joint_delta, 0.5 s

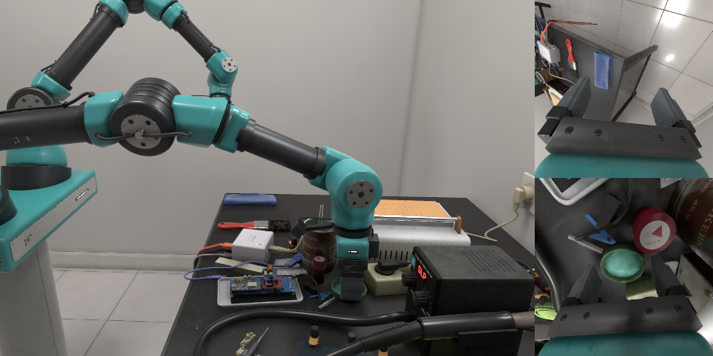R joints 3 74 40 -23 64 15, 848 -317 31, 4 -1 -100, 15 99 0, 78. L joints 11 28 106 13 49 -20, 536 327 179, -1 -50 -87, 0 87 -50, 94. Camera 681 -981 460, 1 95 -32, 100 -1 1

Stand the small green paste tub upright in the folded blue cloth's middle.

R504511498498490500500
